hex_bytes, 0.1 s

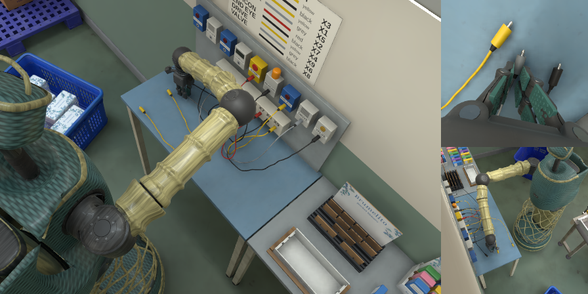R -83 1402 1074, 0 100 0, 58 0 81, 13. Base. Camera 2272, 5 87 49, 100 -6 0

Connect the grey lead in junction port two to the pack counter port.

7FF8027A3800800800FFF800800800
